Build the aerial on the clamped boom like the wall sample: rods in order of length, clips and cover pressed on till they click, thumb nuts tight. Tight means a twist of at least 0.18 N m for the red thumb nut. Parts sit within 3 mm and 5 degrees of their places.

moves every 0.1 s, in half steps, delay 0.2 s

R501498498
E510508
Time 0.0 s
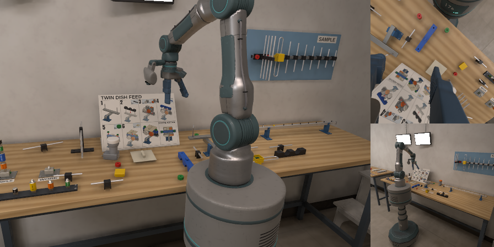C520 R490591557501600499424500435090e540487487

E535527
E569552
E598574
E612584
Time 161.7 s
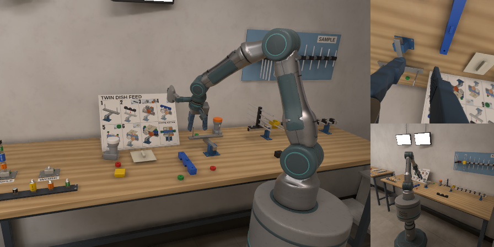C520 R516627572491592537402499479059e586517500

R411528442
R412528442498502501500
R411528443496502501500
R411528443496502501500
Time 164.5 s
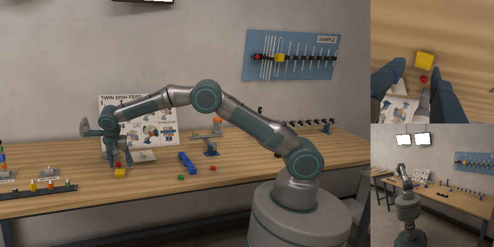C520 R435655524496595531401500485059e527563490

R504524499
R504516499
R506510501
R506504501
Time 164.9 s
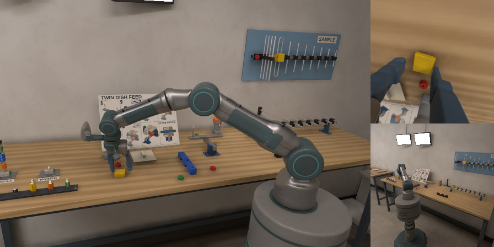C520 R435661526496595530401501486059e526566491

R506500499
R504498499
hold
R504498501500500500479
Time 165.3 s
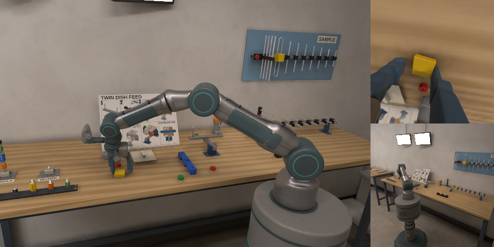C520 R436663526496595530401500486059e526566491

hold
hold
hold
hold
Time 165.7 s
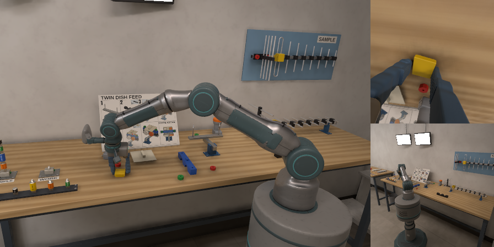C520 R436663526496595530401500486043e526566491

R502496500500500502493
R502496500500500502504
hold
hold
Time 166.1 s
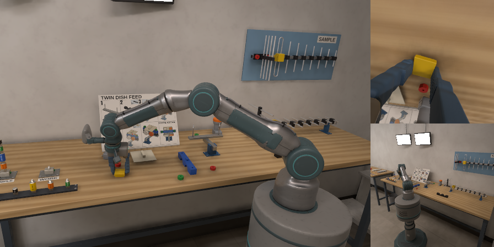C520 R436663526496595530401500486043e526566492

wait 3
R504496499
R506496501
R506496501
R506496501
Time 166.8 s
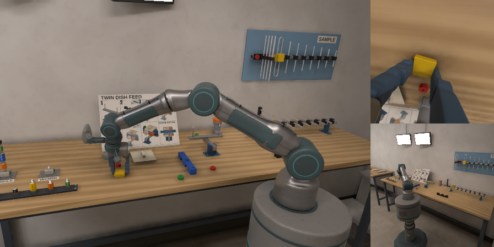C520 R436663526495595530401500486043e526565492

hold
hold
R504476501500500500490
R509456504
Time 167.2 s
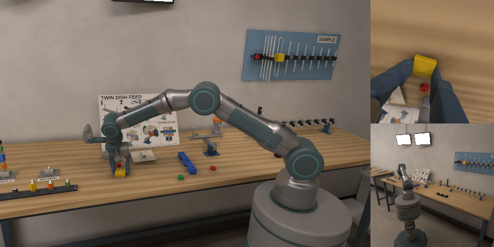C520 R436663526495595530401500486043e527565492

R536452520
R567464538
R586466553
R593464556
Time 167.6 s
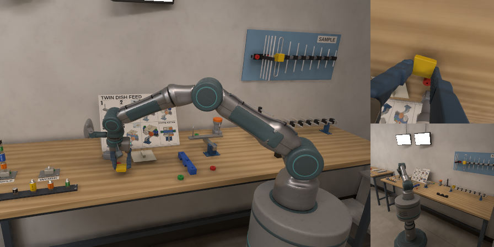C520 R439657528495595530401500486042e530559492

R594464555
R594464554
R594464554
R594464555501502498500
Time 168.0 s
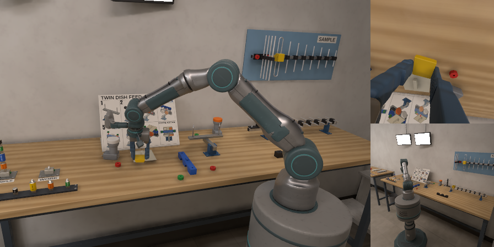C520 R458650539494595530401499485042e543543497

R595464554
R597464555
R595464554
R595464555
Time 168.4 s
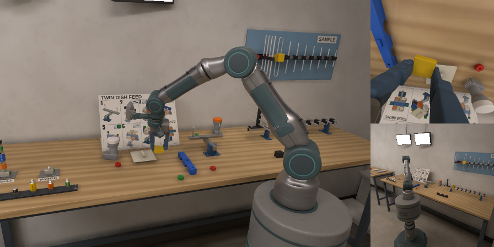C520 R479643551495595530401499486042e558532501

R595464555
R595464555
R595466555
R595466555
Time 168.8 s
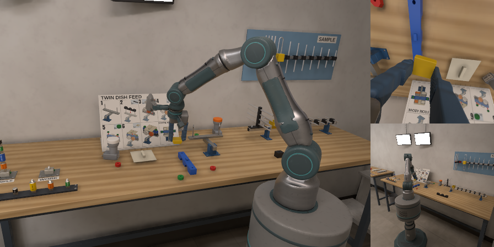C520 R499635563495595530401499486042e572523502

R595466555
R595466555
R595466556
R595466555502500499500
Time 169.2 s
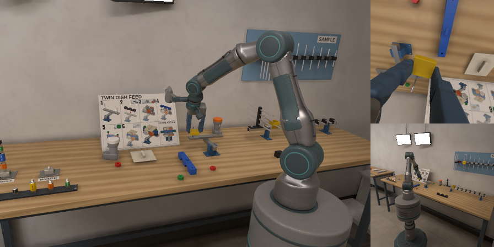C520 R520628575495595530401499486042e586518503

R596468556
R595470555501498498500
R595470555
R594470556501498498500
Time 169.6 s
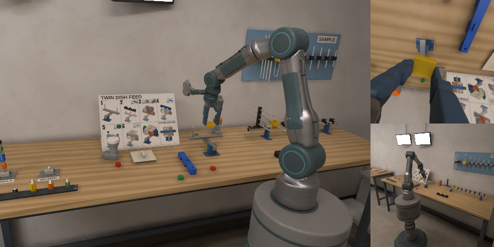C520 R540622587494595530401499486042e596515502

R594470556502496499500
R594472556502496499500
R594474555501496498500
R594474556501496498500
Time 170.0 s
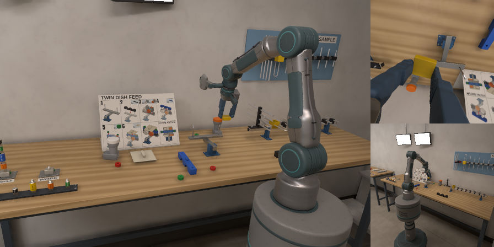C520 R561616599494595530401499483042e603514503

R593476556501494498500
R596478556501494498500
R595480557502496501500
R592482557502496501500
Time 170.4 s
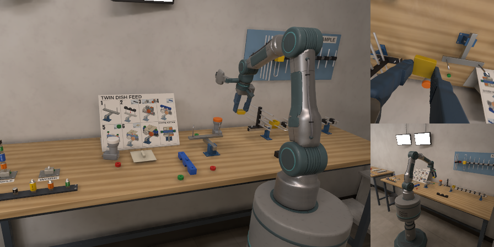C520 R581611612492595529402499479042e608515507

R593484558501494498500
R592488559501494498500
R592494559501496498500
R592498559501496498500
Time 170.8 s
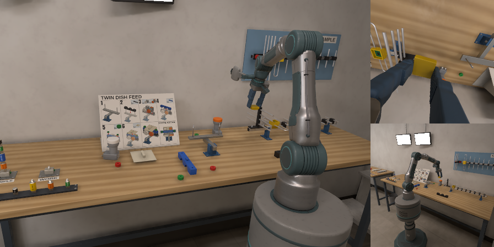C520 R602607625490595529403498474042e613518515

R591502561503496499500
R590508563503496499500
R588520563501496498500
R581532563500496500500
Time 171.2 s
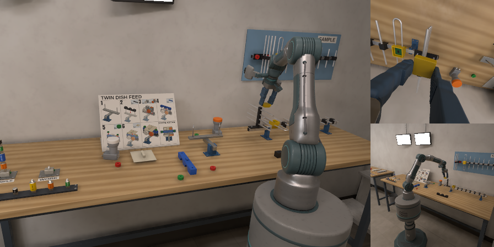C520 R622607639489595529404498471042e620524528

R571548561502496501500
R560560557503496499500
R541564545
R523560532
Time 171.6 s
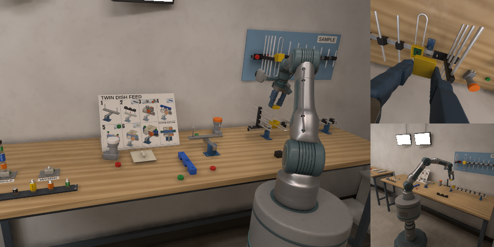C520 R640615653487595528406497467042e629535543

R510544519503498499500
R501530510
R499514502
hold
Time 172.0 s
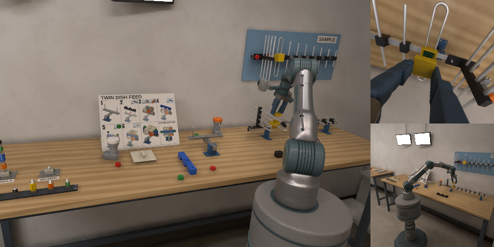C520 R646628662487595528406498466042e633545553

hold
hold
R501498498
R499506497
R494518495499502497500
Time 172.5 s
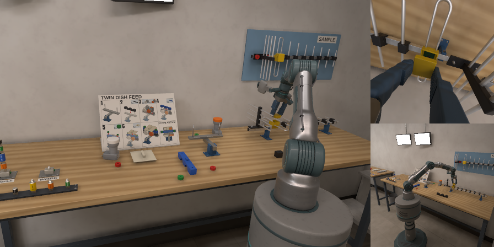C520 R646630662487595529406498465042e633546553

R492524494
R495518496501502498500
R500512496
R500508496
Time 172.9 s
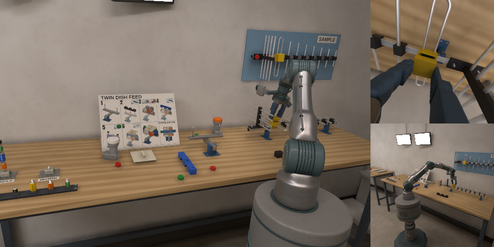C520 R645635662489595528406499466042e632547554

R501508498
R501508498
hold
R500502496
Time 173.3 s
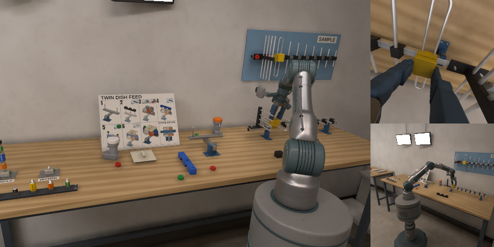C520 R645637662489595528406499467042e632547554

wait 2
R500510496
R500516496
R501524496
R501530496
R501532496
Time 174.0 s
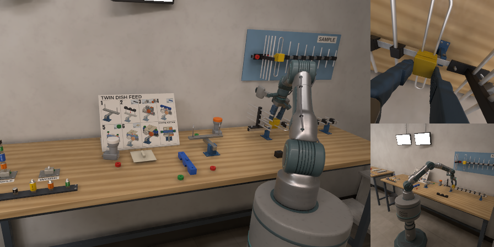C520 R645637662490595529406500467042e632547555

R501530496
R501520496
R499508496
R499502496
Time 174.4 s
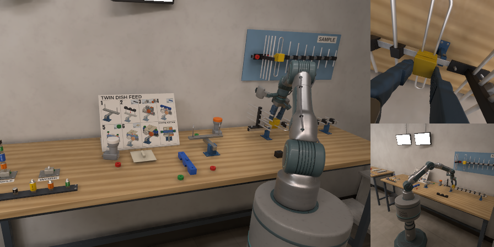C520 R645637662490595529406500467042e632548555

R499496496
hold
hold
R501496496500500500513
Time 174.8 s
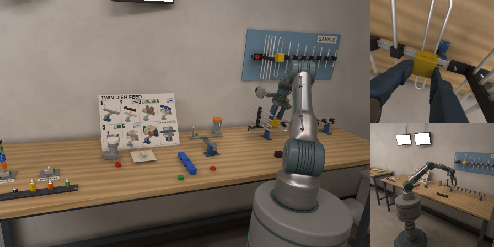C520 R645637662489595528406499467042e632547555

hold
hold
hold
hold
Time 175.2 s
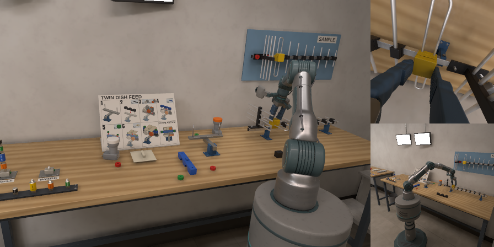C520 R645637662489595528406499467044e632547555

hold
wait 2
R500494496501500498497
R498490495
R498490495503502499500
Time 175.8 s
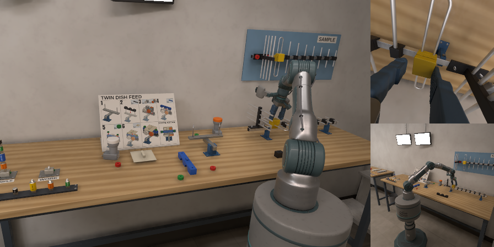C520 R645637662489595528406499467056e632547554

hold
R501498498
hold
R501498498500500500485
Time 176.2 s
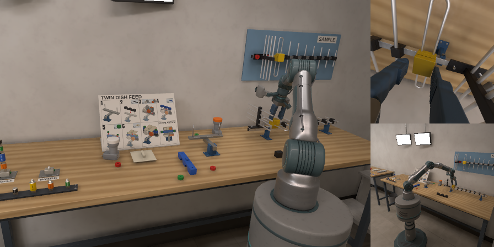C520 R645636661490595529405500468053e632546553

hold
hold
R499496496
R499496496500498500494
